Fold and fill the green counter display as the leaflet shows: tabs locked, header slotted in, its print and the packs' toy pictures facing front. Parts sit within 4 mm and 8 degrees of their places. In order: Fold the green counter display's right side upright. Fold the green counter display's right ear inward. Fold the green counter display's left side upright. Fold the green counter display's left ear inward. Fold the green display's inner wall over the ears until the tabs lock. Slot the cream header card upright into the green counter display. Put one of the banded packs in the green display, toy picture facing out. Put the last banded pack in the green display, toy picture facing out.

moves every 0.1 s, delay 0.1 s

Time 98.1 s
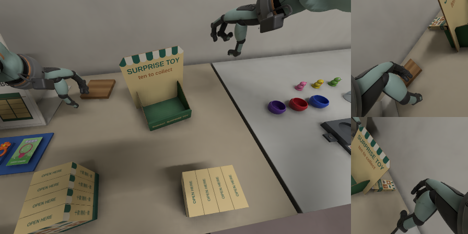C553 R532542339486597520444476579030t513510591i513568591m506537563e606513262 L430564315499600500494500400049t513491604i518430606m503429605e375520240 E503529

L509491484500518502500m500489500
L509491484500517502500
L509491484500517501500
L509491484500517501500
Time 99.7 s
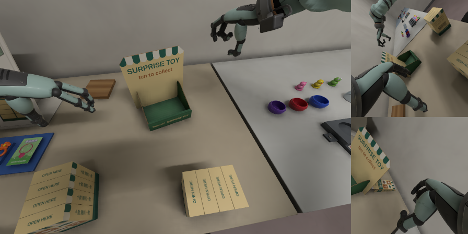C553 R532542339486597520444476579030t513510591i513568591m506537563e606513262 L444550288495599512409500458078t513506604i518415606m503416605e372520227 E503529

L505494491501510500500
hold
hold
hold
B496499500
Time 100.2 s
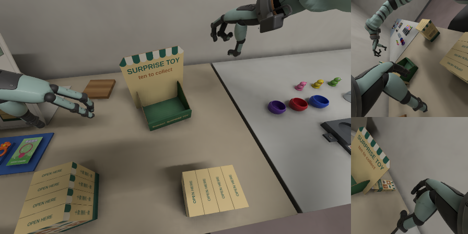C553 R532542339486597520444476579030t513510591i513568591m506537563e606513262 L446549285496599513405500470078t513506604i518415606m503416605e372519227 E503529

B485497500
B470495500
L501495493 B457492500
B450491500
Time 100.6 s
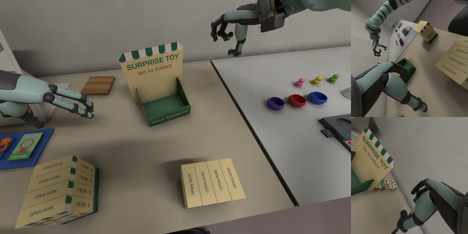C553 R532542338486597519444477579030t513510591i513568591m506537563e606512259 L446549284496599513405500469078t513506604i518415606m503416605e372519224 E503528

B449491500
B456492500
B468494500
B483497500
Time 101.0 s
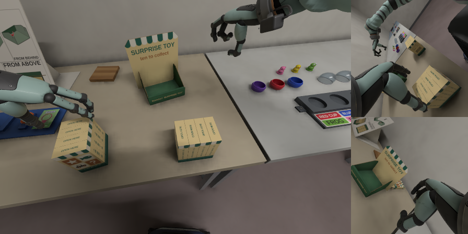C552 R532541339486597520444475579030t513510591i513568591m506537563e606514264 L446548286496599514405500470078t513506604i518415606m503416605e372520228 E503529

hold
hold
hold
hold
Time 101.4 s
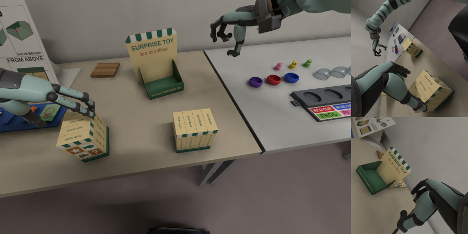C553 R532542340486597519444476579030t513510591i513568591m506537563e605514262 L446549286496599513405500469078t513506604i518415606m503416605e372519227 E503529

hold
hold
hold
hold
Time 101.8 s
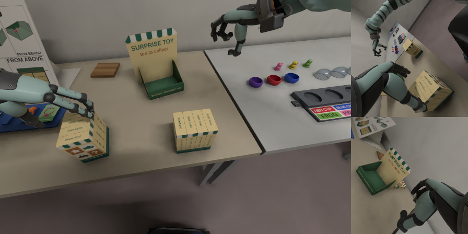C553 R532542339486597520444476579030t513510591i513568591m506537563e606514262 L446549285496599513405500469078t513506604i518415606m503416605e372519227 E503529

hold
L500499498i500499500m500501500
L500506499t500498500i499500500
L500514500t500494501i500503500m500502500
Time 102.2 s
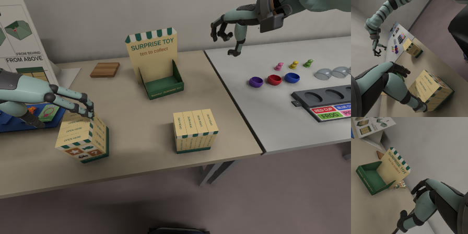C553 R532542339486597520444476579030t513510591i513568591m506537563e606513262 L446549285496599513405500469078t513506604i518415606m503416605e372519226 E503529

L500516499t500499500i500501500m500501500
L500515499t500498500i500499500m500501500
L500514499t500502499i500500499
L500512498t500501500
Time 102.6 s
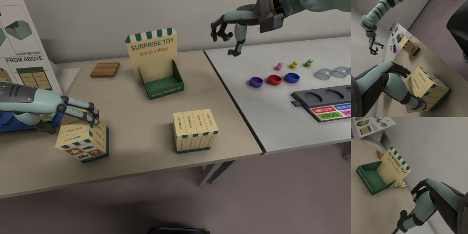C553 R532542339486597520444476579030t513510591i513568591m506537563e606513262 L446556286496599513405500469074t513503605i518416606m503417605e371520225 E503529

L500507498i500501500
Li500500499
Li500501500
Lt500498500i500503500m500503500
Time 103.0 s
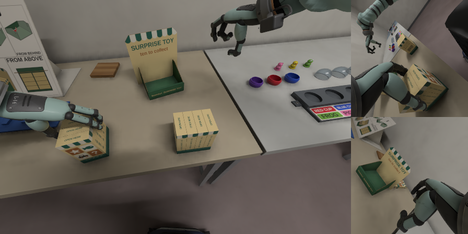C553 R532542339486597520444476579030t513510591i513568591m506537563e606513262 L446560285496599513405500469074t513504605i518417605m503417605e371520225 E503529

Lt500492500i500507500m500509500
Lt500489500i500513500m500512500
Lt500490500i500512500m500511500
Lt500495500i500501500m500501500
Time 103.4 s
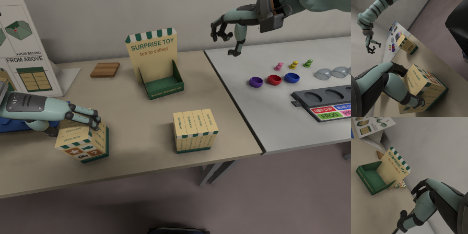C553 R532542339486597520444476579030t513510591i513568591m506537563e606513262 L446560285496599513405500469058t513497605i518426605m503426605e371520225 E503529

Lt500497500i500501500
Lt500492500i500503500m500500499
Li500505500m500502499
Lt500492500i500507500m500504500
Lm500505500
Lt500492500
hold
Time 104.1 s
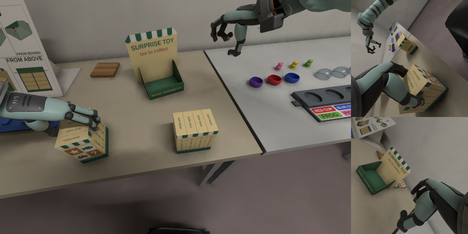C553 R532542339486597520444476579030t513510591i513568591m506537563e606513262 L446560285496599513405500469057t513496605i518427605m503427605e371520225 E503529

Lm500503500
L501497499
L501490499
L500482499
L500479499
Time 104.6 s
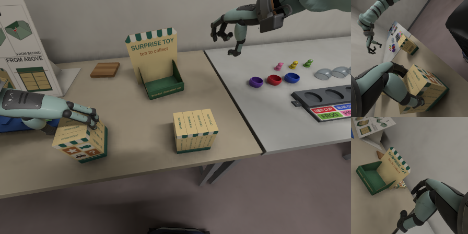C553 R532542339486597520444476579030t513510591i513568591m506537563e606513262 L446557285496599513405500470057t513496605i518427605m503427605e371520225 E503529

L503478502
L513477516500499501500
L524476530
L530476537500498500500
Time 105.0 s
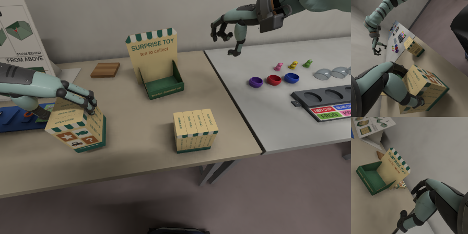C553 R532542339486597520444476579030t513510591i513568591m506537563e606514262 L449548291495599513405499469057t513496605i518427605m503427605e373519231 E503529

L531476538e525490550
L530475537501498500500
L529475536
L529476537501498499500
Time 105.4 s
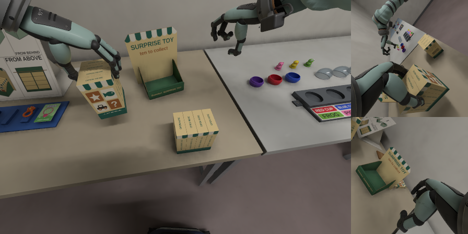C553 R532541339486597520444476579030t513510591i513568591m506537563e606513262 L462537307495599512406499467057t513496605i518427605m503427605e383514252 E503529

L530477538
L530484538502498500500
L530492538502498500500
L529503538501498500500
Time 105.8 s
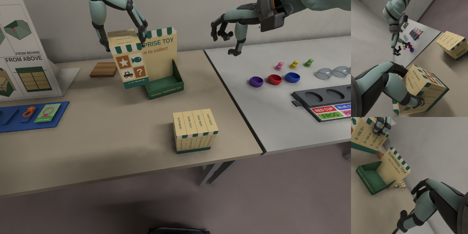C553 R532541339486597520444476579030t513510591i513568591m506537563e606513262 L475530324495599512407499464057t513496605i518427605m503427605e399510268 E503529

L526511535e535506524
L517509522e522503513
L506503508502499500500e509501505
Le503503503
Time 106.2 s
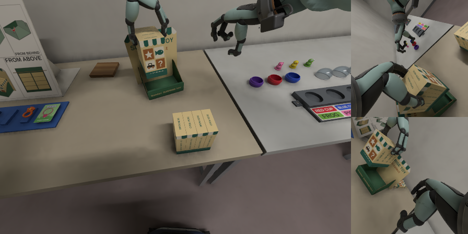C553 R532542339486597520444476579030t513510591i513568591m506537563e605513261 L484534336494599512407499463057t513496605i518427605m503427605e412511277 E503529

hold
hold
hold
L496506510501500499500
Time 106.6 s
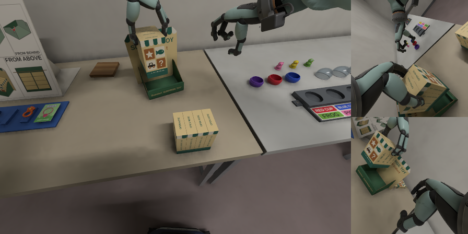C553 R532541339486597520444476579030t513510591i513568591m506537563e606513261 L484533336494599513407500462057t513496605i518427605m503427605e413511277 E503529

L492514520
L493521517501500499500
L496523510
L496522503
